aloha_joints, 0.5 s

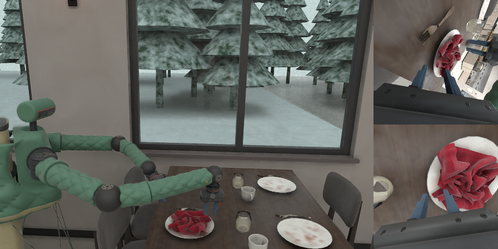R joints 87 73 -83 69 91 -96 -71, 761 -818 86, -4 6 -100, -92 40 6, 38. L joints 86 -11 -92 82 68 -38 112, 640 -568 84, 14 -78 -62, 11 -61 79, 41. Torso joints 476. Camera -31 -1874 843, 51 83 -23, 85 -52 1
[1.498, -0.196, -1.601, 1.428, 1.194, -0.666, 1.951, 0.37, 1.527, 1.271, -1.443, 1.196, 1.583, -1.677, -1.235, 0.34, 0.476]

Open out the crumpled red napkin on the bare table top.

[1.498, -0.196, -1.601, 1.428, 1.194, -0.666, 1.951, 0.37, 1.512, 1.273, -1.405, 1.084, 1.683, -1.735, -0.994, 0.34, 0.476]
